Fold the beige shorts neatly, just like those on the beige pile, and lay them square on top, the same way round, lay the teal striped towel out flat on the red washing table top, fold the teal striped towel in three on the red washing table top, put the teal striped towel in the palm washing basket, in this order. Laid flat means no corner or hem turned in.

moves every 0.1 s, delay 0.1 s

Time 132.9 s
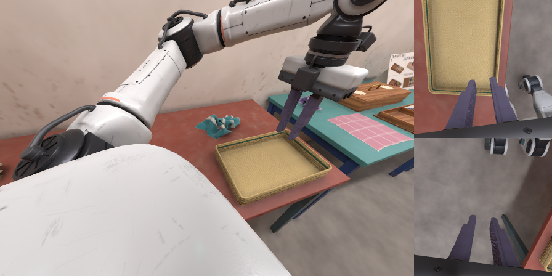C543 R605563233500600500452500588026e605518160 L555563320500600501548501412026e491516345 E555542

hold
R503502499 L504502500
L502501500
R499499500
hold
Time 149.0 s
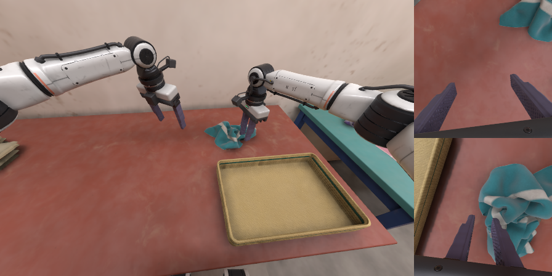C546 R545612359500600500466500594031e585539296 L466592360510598518588500453100e408530294 E500545

R512508495
R511509496
R509511497
R505513499
R502514500
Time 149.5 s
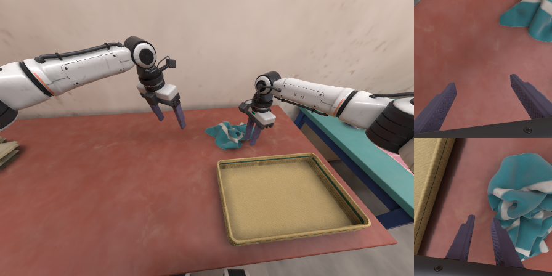C546 R551617357500600500466500594031e591542294 L466592360510598518588500453100e408530294 E500545

R501514501
R500514503
R498511507
R496506510
R493503508
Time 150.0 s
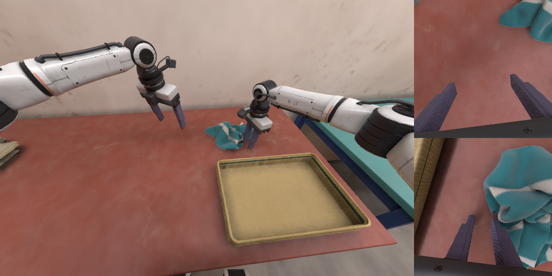C546 R550624359500600500466500594031e588545295 L466592360510598518588500453100e408530294 E500545

R489502505
R487501501
R486500498
R489500498
R492500498
